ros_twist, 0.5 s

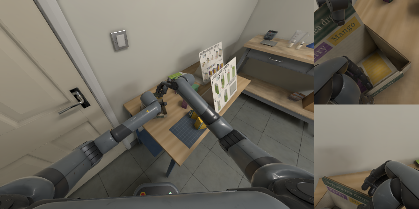R 659 -39 148, -15 55 -82, 98 19 -5, 28, tips 17 25 123, 26 70 125, 6 69 124, -15 69 121. L 563 8 28, -28 -4 -96, -96 -7 29, 2, tips 15 -34 123, 25 -59 123, 6 -45 63, -14 -43 57. Base. Camera 127 -3 639, 66 -3 -75, -4 -100 0

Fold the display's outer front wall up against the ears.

right_twist: {linear: {x: -0.048, y: -0.082, z: 0.055}, angular: {x: -0.50, y: -0.29, z: 0.34}}
right_gripper: {position: 0.038}
right_thumb: {thumb_x: 0.000, thumb_y: -0.005, thumb_z: 0.000}
right_index: {index_x: 0.000, index_y: 0.002, index_z: 0.000}
right_middle: {middle_x: 0.000, middle_y: 0.004, middle_z: 0.000}
right_ring: {ring_x: 0.001, ring_y: 0.005, ring_z: 0.000}
left_twist: {linear: {x: -0.001, y: -0.001, z: -0.002}, angular: {x: 0.00, y: 0.00, z: 0.00}}
left_gripper: {position: 0.000}
left_thumb: {thumb_x: 0.001, thumb_y: -0.002, thumb_z: -0.002}
left_index: {index_x: 0.000, index_y: 0.000, index_z: 0.000}
left_middle: {middle_x: 0.000, middle_y: 0.000, middle_z: 0.000}
left_ring: {ring_x: 0.000, ring_y: 0.000, ring_z: 0.000}
cmd_vel: {linear: {x: 0.000, y: 0.000}, angular: {z: 0.000}}
